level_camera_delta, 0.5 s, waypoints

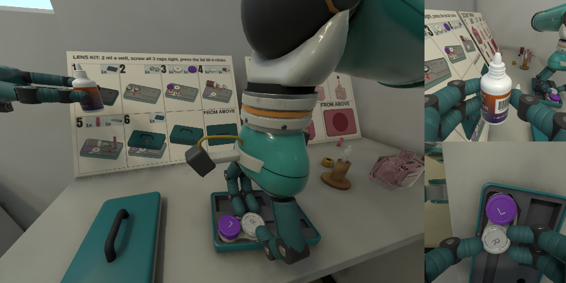R 57 189 129, 0 100 0, -29 1 96, 22, tips 0 -20 130, 12 19 131, -12 19 132. L -224 34 260, 94 18 30, 30 1 -95, 26, tips 0 22 145, 12 -21 146, -12 -21 146. Base. Head -14 26. Camera 218, 0 44 90, 100 0 0

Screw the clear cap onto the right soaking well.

R501500500500564500485t500505496i500495497m500494496 L500500500500500500486t500488496i500508498m500511496 E500499
